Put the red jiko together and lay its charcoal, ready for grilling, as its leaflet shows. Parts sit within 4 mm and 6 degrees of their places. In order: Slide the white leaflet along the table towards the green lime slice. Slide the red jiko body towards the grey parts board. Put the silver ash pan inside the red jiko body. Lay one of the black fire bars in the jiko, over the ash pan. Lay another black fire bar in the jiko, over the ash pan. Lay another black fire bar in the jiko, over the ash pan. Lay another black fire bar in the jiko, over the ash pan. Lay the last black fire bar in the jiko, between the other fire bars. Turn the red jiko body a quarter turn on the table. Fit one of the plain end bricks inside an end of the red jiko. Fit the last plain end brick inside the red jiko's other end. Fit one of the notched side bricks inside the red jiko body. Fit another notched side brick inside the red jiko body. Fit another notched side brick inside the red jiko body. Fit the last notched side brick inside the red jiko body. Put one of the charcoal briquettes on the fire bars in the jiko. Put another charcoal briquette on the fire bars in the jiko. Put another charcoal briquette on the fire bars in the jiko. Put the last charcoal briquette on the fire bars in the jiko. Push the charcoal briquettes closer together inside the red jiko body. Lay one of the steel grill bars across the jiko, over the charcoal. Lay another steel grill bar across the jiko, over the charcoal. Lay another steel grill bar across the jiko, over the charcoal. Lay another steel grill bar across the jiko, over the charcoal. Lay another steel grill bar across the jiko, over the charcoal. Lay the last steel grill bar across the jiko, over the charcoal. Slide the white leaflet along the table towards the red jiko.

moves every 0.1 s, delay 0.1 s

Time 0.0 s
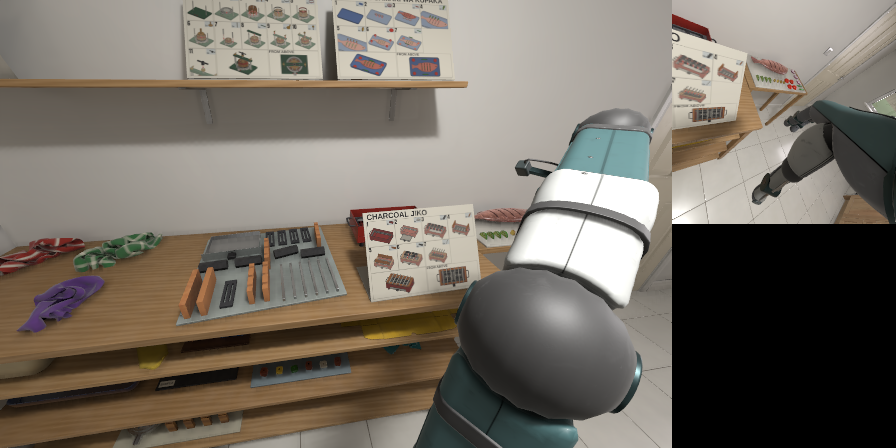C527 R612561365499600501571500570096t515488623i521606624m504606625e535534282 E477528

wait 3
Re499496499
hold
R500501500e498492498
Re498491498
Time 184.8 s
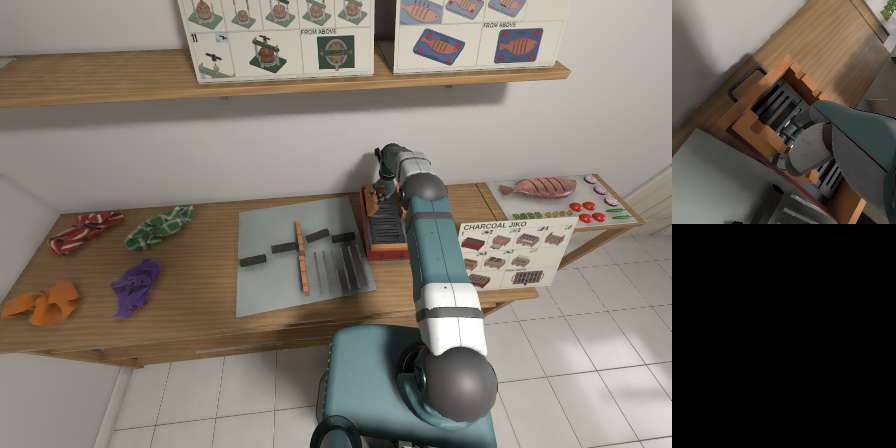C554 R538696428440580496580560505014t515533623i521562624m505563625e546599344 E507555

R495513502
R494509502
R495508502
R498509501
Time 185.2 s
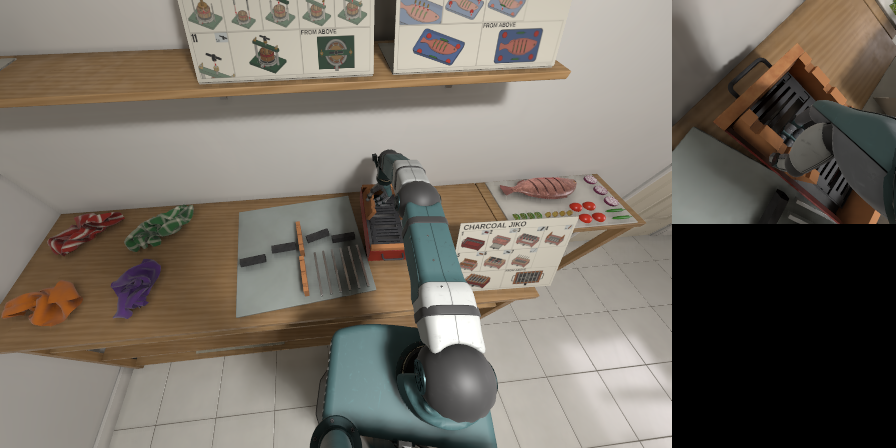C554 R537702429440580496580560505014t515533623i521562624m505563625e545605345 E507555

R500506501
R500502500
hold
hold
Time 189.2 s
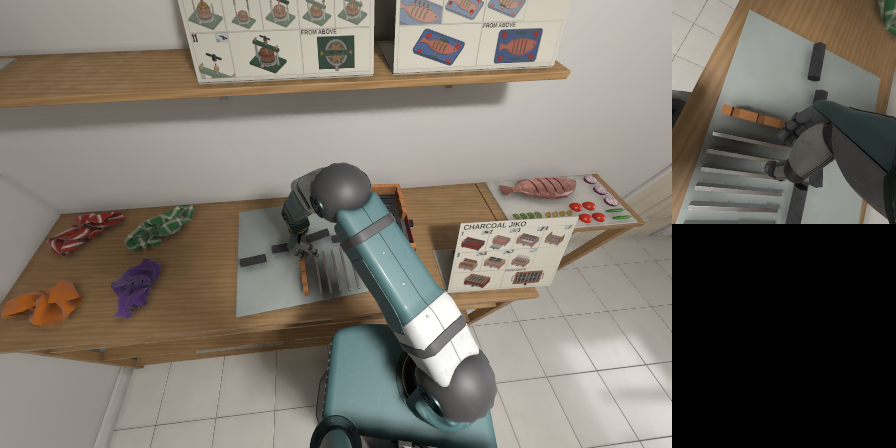C554 R474700359559580489421560515039t515520624i521574625m504574625e501571321 E507555

R480512473499469499500
R487521483500480500500
R495522492500491500500
R499512498
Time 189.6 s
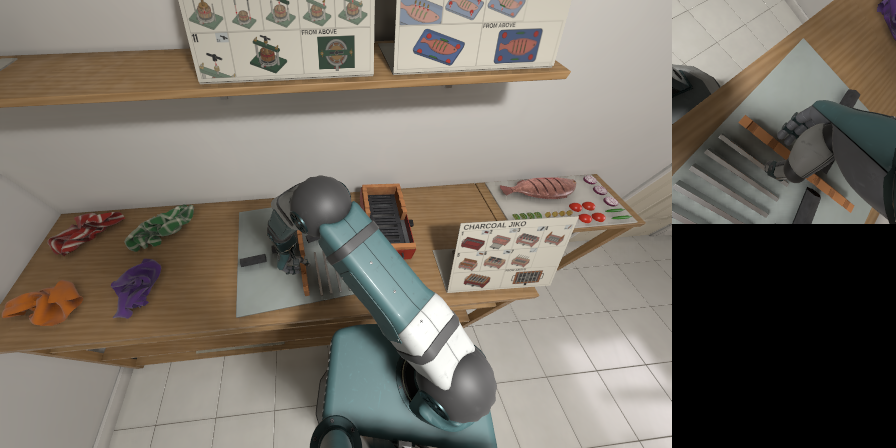C554 R467706351559580511422560485039t515520624i521574625m504574625e493573316 E507555

hold
hold
R500509500
R500518501
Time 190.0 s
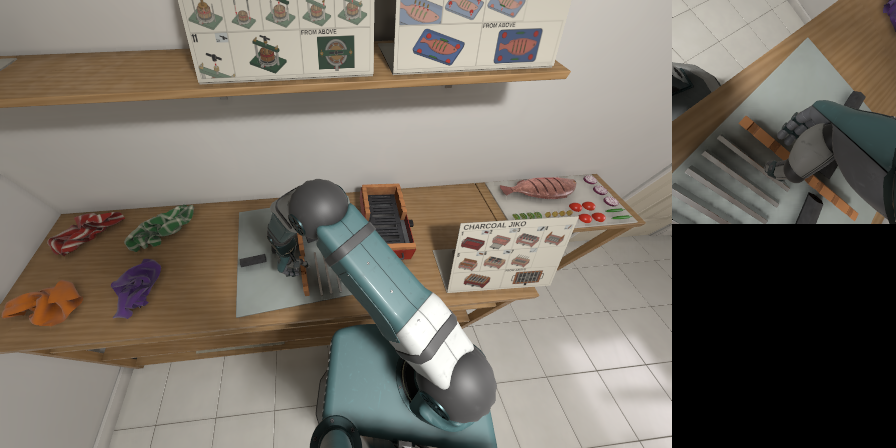C554 R466708351559580512422560484039t515520624i521574625m504574625e491575317 E507555

R500523501
R500522501
R501519500
R501514500
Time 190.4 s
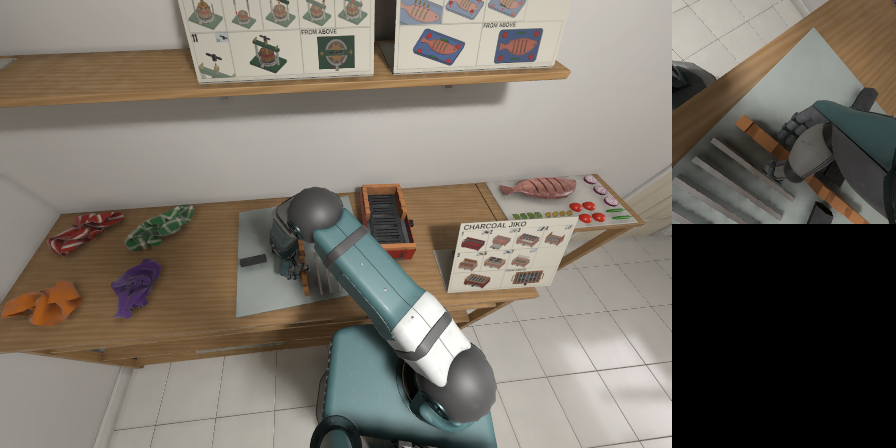C554 R467717351559580511422560484039t515520624i521574625m504574625e490582319 E507555

R500507500
hold
hold
hold
Rt500504500i500496500m500495500
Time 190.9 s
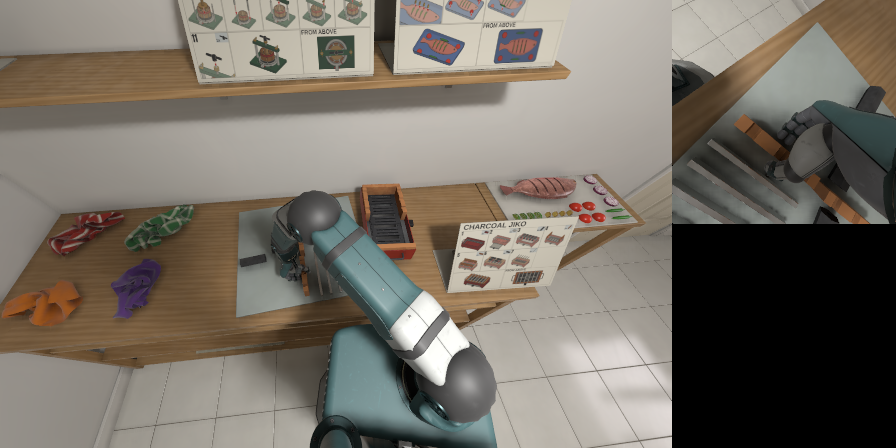C554 R467720351559580511422560484039t515520624i521574625m504574625e489585319 E507555

hold
Ri500496500m500495500
Rt500503500i500496500m500495500
Ri500496500m500495500
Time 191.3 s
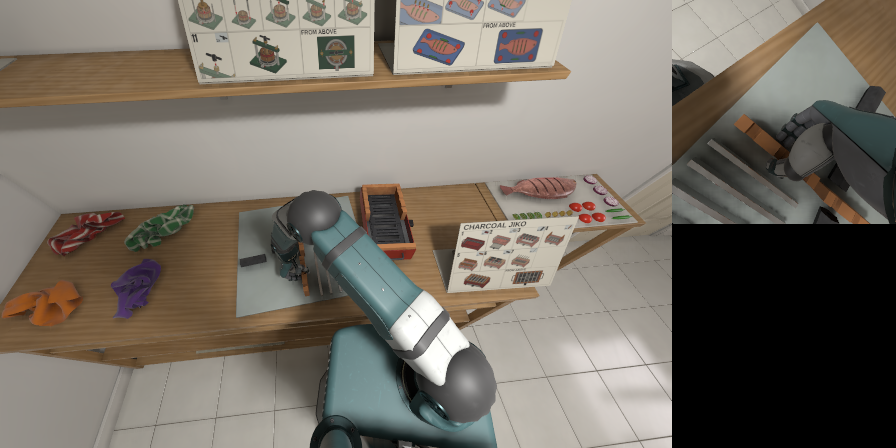C554 R467720351559580512422560484030t515524624i521569625m504569625e489585319 E507555

Rt500503500i500496500m500495500
Rt500503500i500496500m499500500
Ri500496500
Rt500498500i500498500
Rt500505499i500497499m500497499
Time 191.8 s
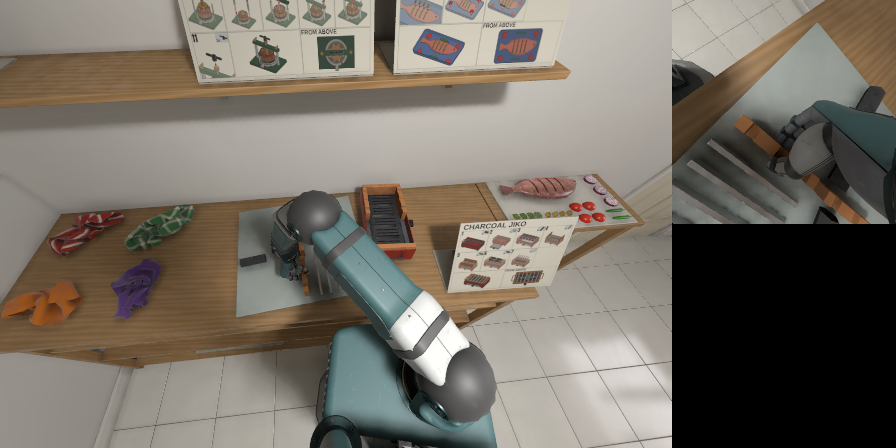C554 R467720351559580512422560484024t515526624i521565625m504566625e489585319 E507555

Rt501511498i499494498m501494499
Rt501516496i499491497m501493498
Rt501514496
Rt501514496i500490497m500493497
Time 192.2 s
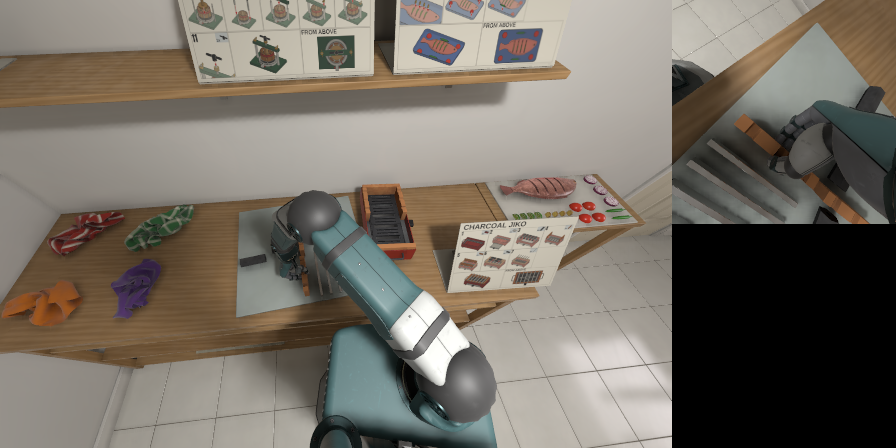C554 R466719351559580512422560484021t516528624i521563625m504565625e489585319 E507555

R501499500
R505491502t500512497
R511481506m500495499
R522474514500499500500
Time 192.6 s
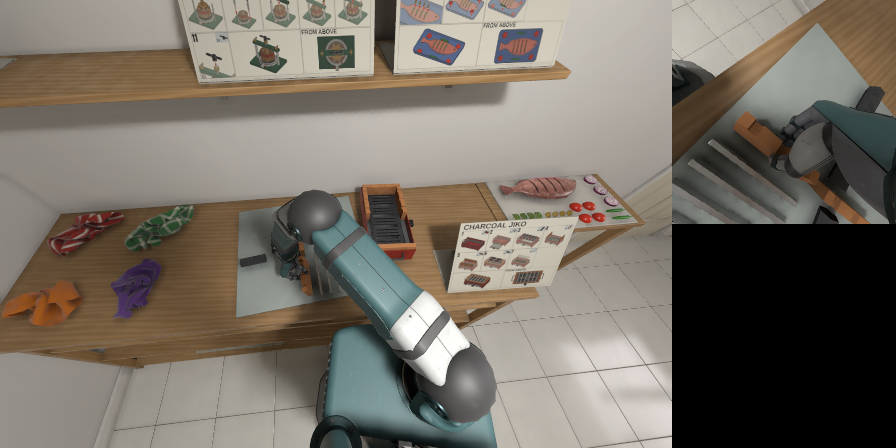C554 R467718351559580512422560484015t516531623i521562625m504562624e490584319 E507555

R534471521500498500500t501510497i499491497
R542469527500498500500t501511497i499490497m501494498
R546467529500498500500
R548467529
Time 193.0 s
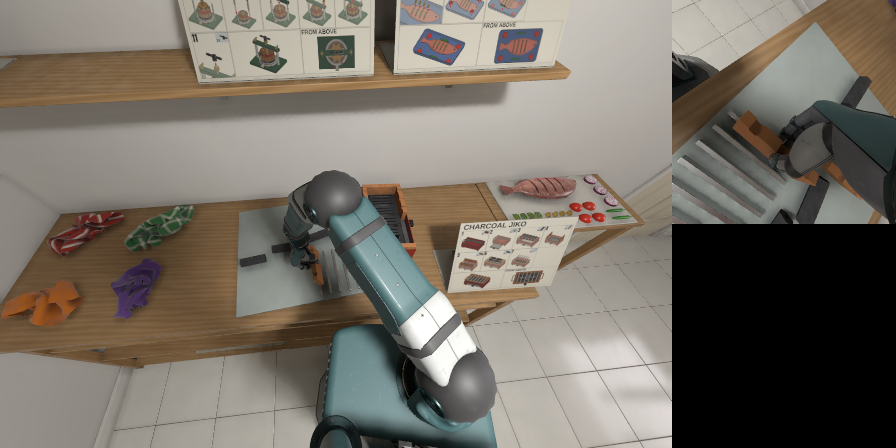C554 R479707359559580513422560483015t516531623i521562625m504562625e499574322 E507555

R550468528500499500500
R552472527500501500500
R555475525500502500500
R557478523500504500500
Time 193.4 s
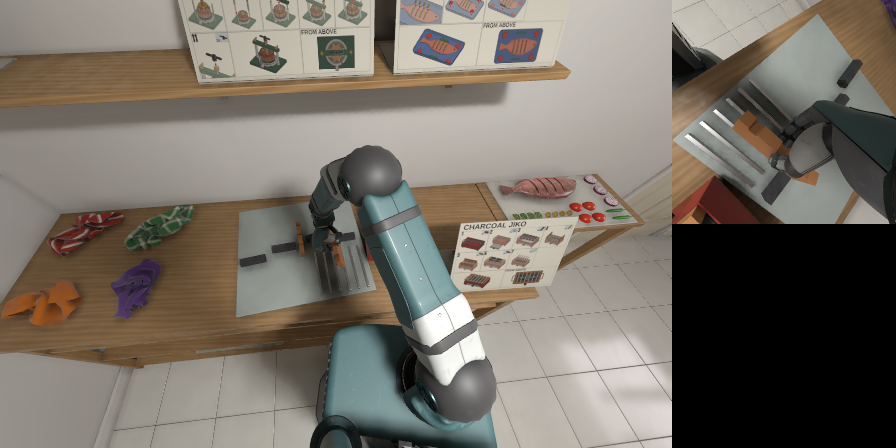C554 R500695370558580514422560483015t516531623i521561625m505562625e514564325 E507555

R558479521500505500500
R559480521499506500500
R558480521499506500500
R558480522500506500500
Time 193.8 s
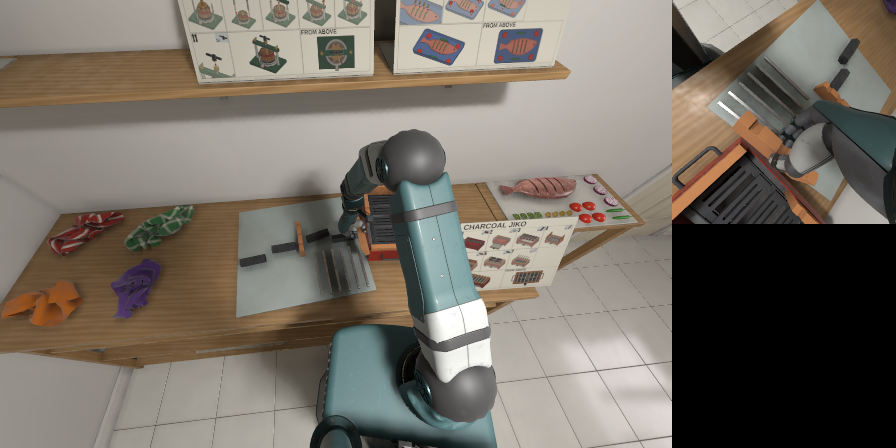C554 R524687379559580510421560487015t516531623i521561625m505561625e528559326 E507555

R558480521500505500500
R559480521500505500500
R558483520500505500500
R551495518500504500500m500494497
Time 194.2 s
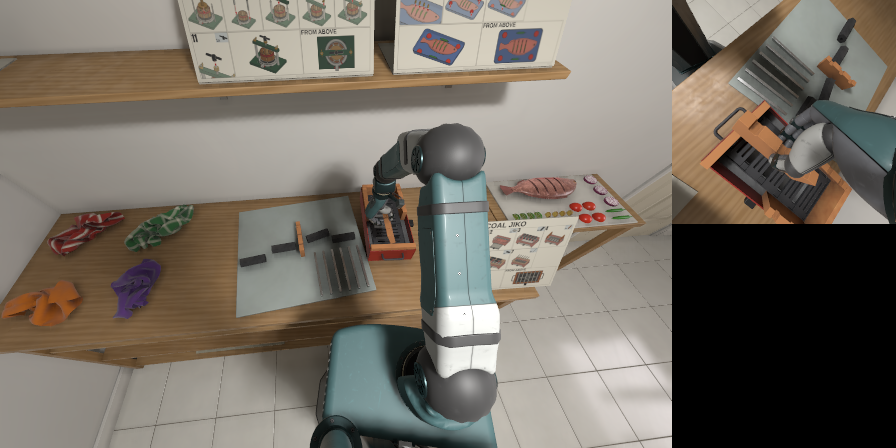C554 R548679387560580505420560493015t516531623i521561625m505561625e542558327 E507555

R541510515500503500500
R524524509
R509529504
R500520500
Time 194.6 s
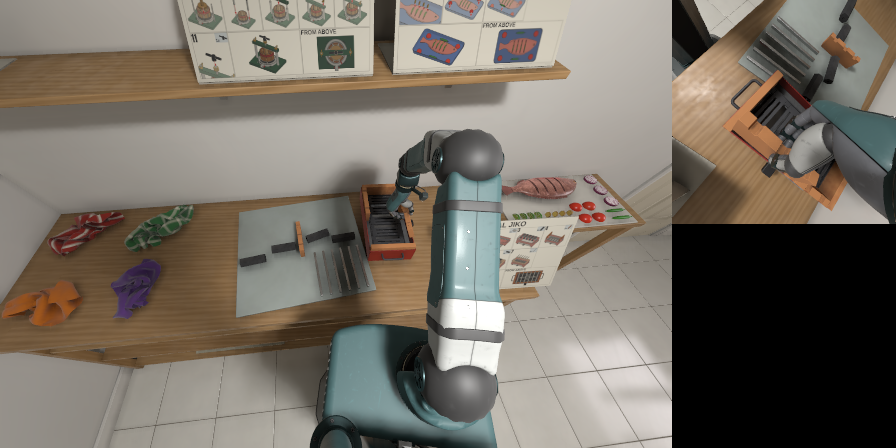C554 R565682393560580502420560497015t516531623i521561625m504561625e551563331 E507555

R498507499
hold
hold
R500512501500498500500
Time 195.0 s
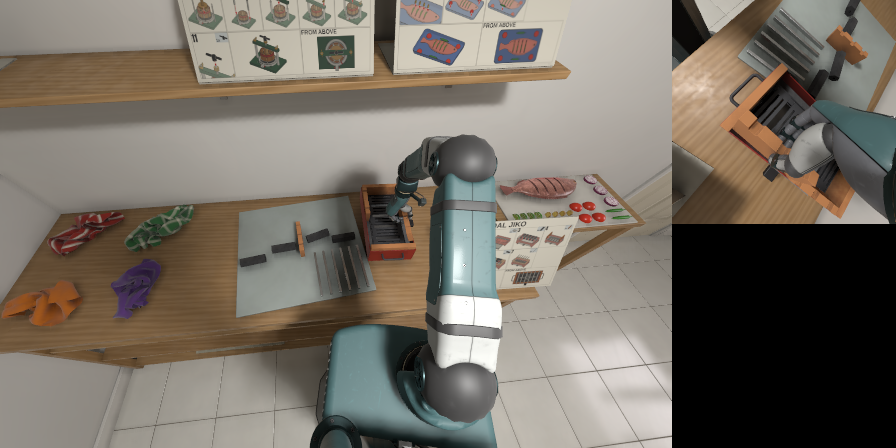C554 R565687393560580502420560497015t516531623i521561625m504561625e551566333 E507555

R501525501500497500500
R502530500
R502526500501499500500
R503520499501499500500
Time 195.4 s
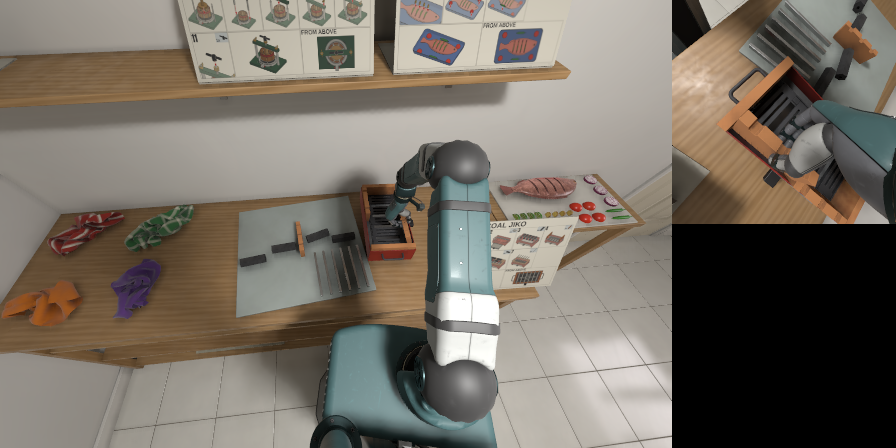C554 R566695393560580504420560495015t516531623i520561625m504561625e552572336 E507555

R505515499
R505513500
R503512500
R501507500
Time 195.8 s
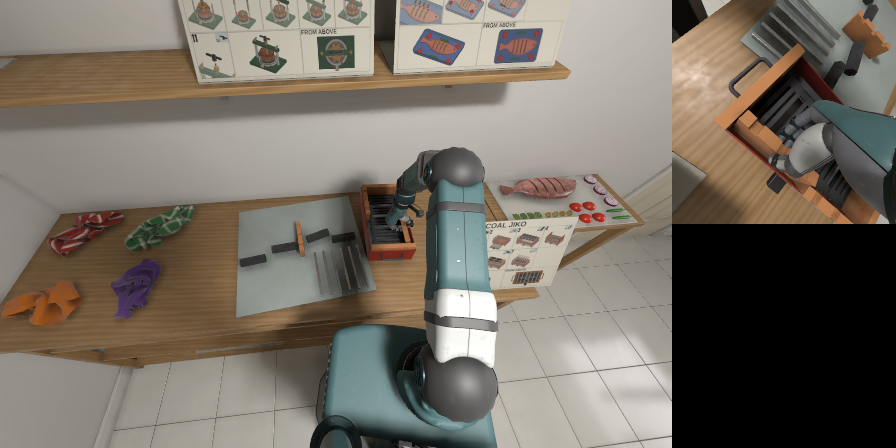C554 R567702394560580505420560494015t516531623i520561625m504561625e553577338 E507555

hold
hold
hold
hold
